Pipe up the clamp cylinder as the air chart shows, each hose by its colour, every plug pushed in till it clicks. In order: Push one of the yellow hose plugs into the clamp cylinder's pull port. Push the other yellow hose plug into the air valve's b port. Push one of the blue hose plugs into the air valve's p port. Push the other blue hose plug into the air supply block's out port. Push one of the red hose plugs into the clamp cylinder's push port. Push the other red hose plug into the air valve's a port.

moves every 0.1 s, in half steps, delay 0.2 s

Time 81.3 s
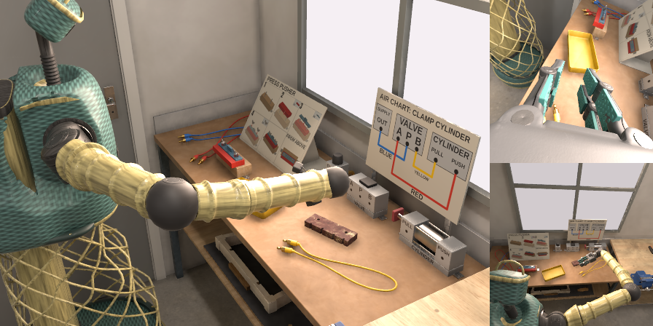C529 R524729611450556566580501560034e451664510

R528570463495460494500
R522556469495476496500
R515540478
R507520490
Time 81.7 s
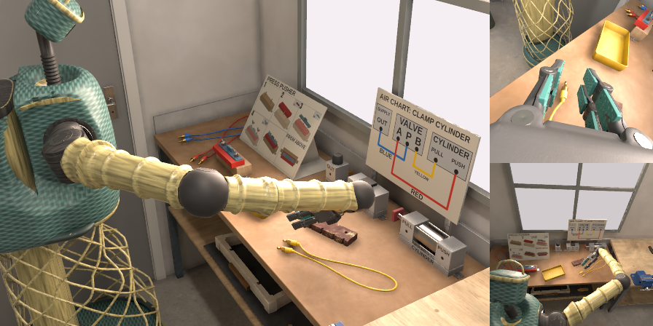C529 R531744603432559544554499584034e467668526

R501506498
hold
hold
R500498500
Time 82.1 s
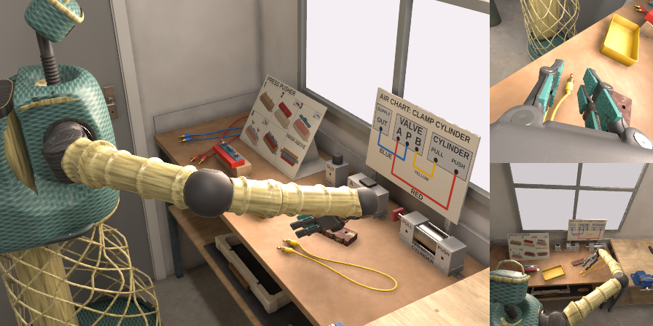C529 R532748601432560542553500585034e470670529

hold
hold
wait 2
R491520514
R485542527
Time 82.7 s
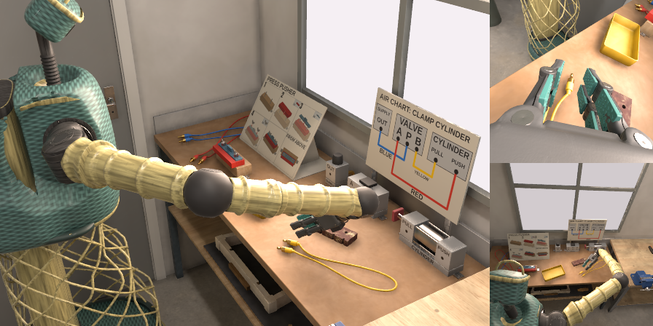C529 R533748601432560542553500585034e470670529

R485554529
R486554525
R491544516
R496534505
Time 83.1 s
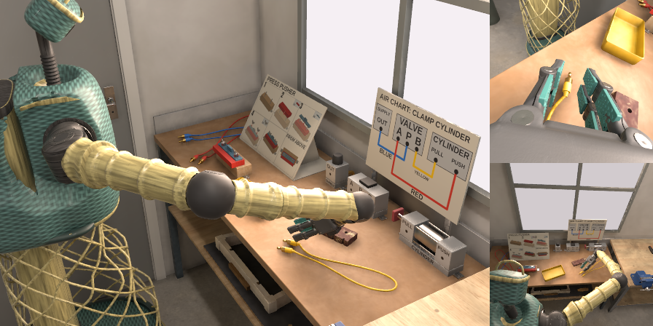C529 R530756605432560542553500585034e471673531

R499518502
hold
hold
hold
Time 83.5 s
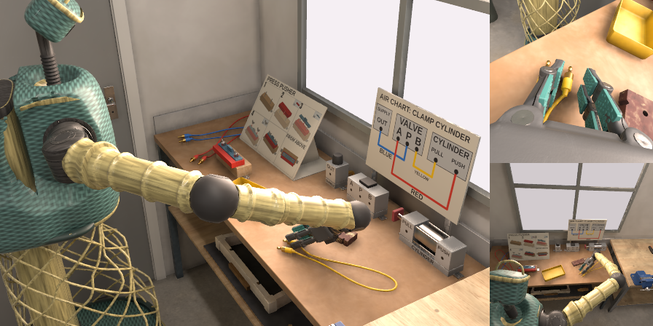C529 R529764607432560542553500585034e473676532

hold
hold
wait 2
R499500502500500500466
hold
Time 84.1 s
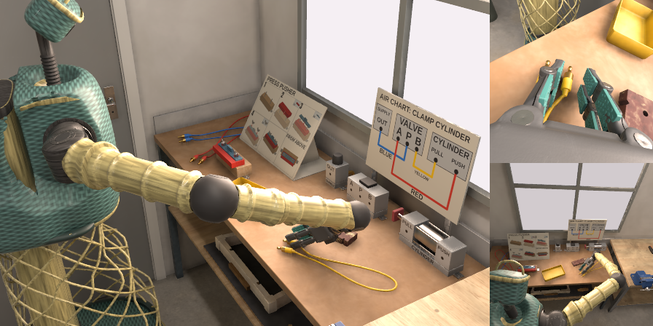C529 R529764607432560542553500585034e473676532

hold
hold
hold
hold
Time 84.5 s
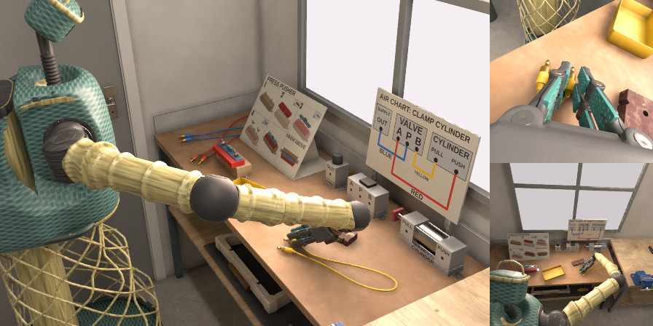C529 R529764607432560542553500585016e473676532

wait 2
R505474497
R512448495500502500500
R523432493503518499500
R530430490505538497500e462476455
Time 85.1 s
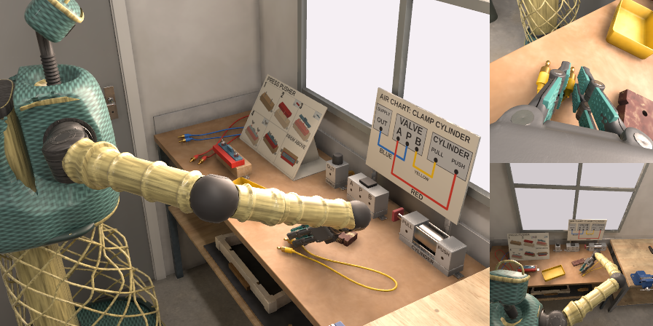C529 R530762607432560542553500585015e472676532

R534438485507552498500e447480440
R536450484508558496500e438506429
R543460484508560496500e433522427
R546468481506560494500
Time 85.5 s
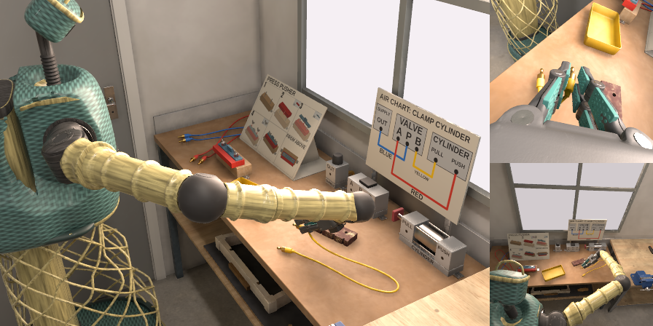C529 R536748604445559559572497569015e465671523

R550474480506560494500
R555480479504560493500
R555490477504560493500
R556496475503560490500
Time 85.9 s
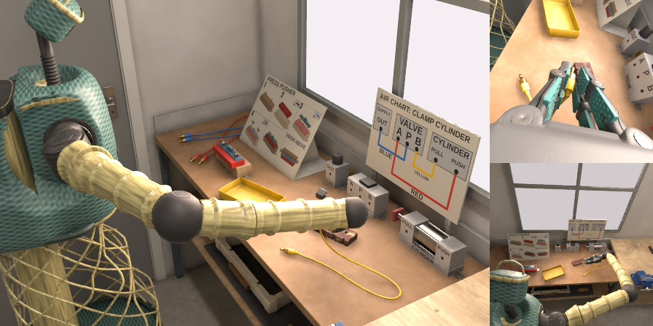C529 R546740600479557579595492532015e452674510

R556500473501560490500
R558502476501562490500
R559506478500562492500e474488484
R556512480499560491500e487476494
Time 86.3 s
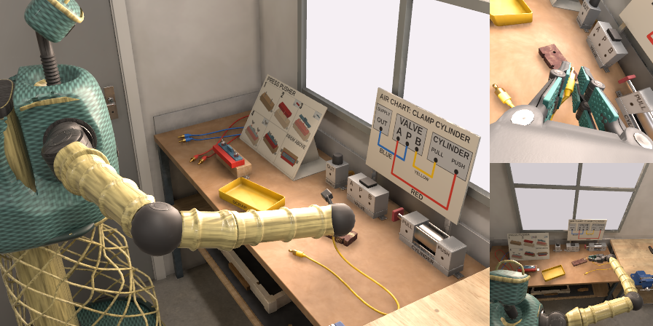C529 R559739595518556581598486488015e442675501

R550516486497556491500e506462508
R545520491496550492500e522442524
R537520495497544495500e538418541
R527520502497536495500
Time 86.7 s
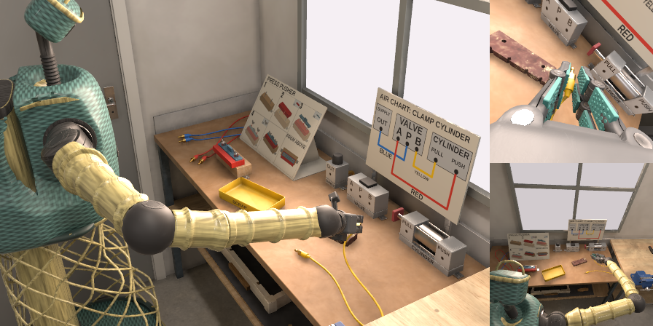C529 R571742590554553565583481447015e440671500

R520518504497530497500
R516516501497528497500e564380599
R518518501495526496500e568390613
R529526507495528496500
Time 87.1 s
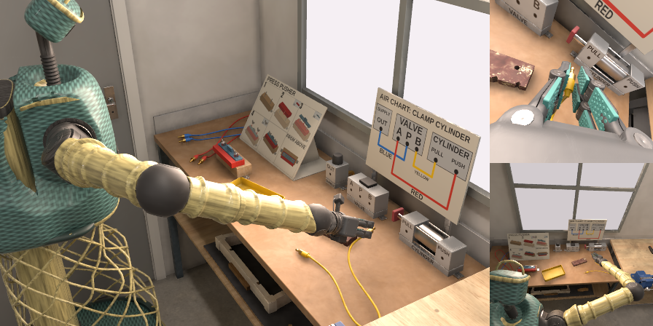C529 R578746590571552547564478427015e449652512

R540532514495530496500
R542528519496524499500
R540516521e553482594
R527506515e532492558
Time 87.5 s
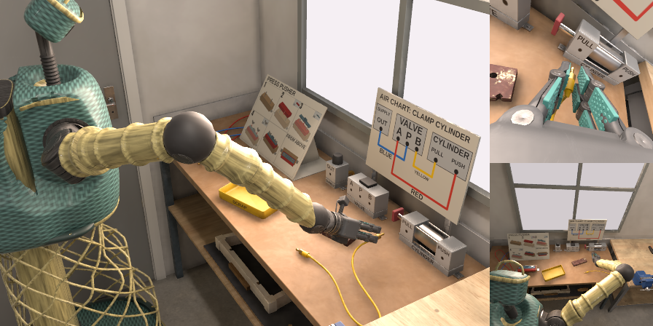C529 R584752591581550531548475416015e464635537

R510500507498500499500
hold
hold
R503500503
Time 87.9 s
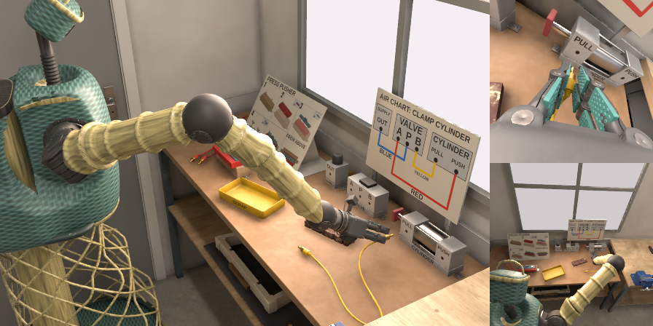C529 R590754594582551526544474414015e471632549

R519500508e513498527
R532500512497502501500e524494551
R531498514496502501500e521496546
R526498512e515500532
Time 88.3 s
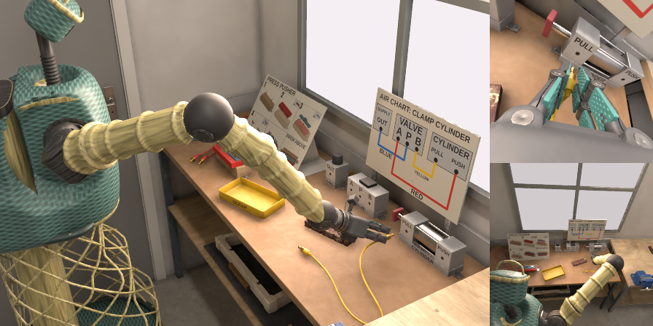C529 R592754595582551527544474414015e473632552

R521500506497500501500e514502529
R521498506e513500531
R520498510
R519496512498502499500
